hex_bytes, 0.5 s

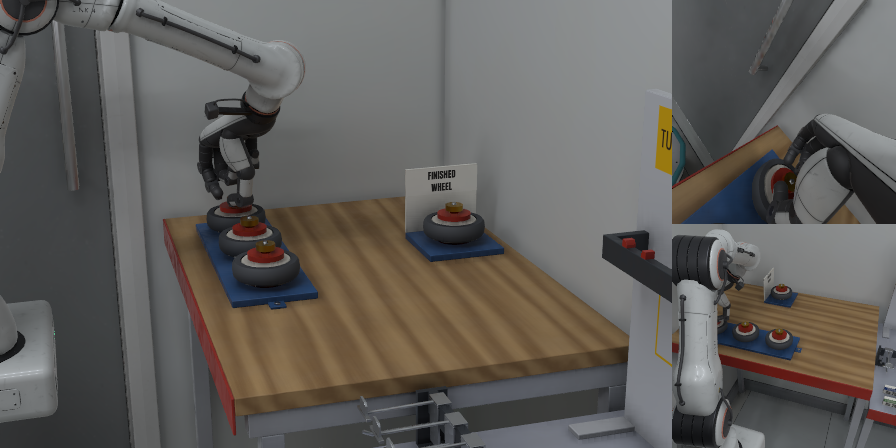R -202 527 1815, -3 100 4, -59 -5 81, 16, tips 24 40 154, 24 93 157, 9 61 105, -14 57 94, -30 56 84. Base. Camera 590, -1 30 95, 100 2 0

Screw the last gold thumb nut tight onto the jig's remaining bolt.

7417DD81E800800800E3C7ED7F2804800800800800800800800800800800800800800800800
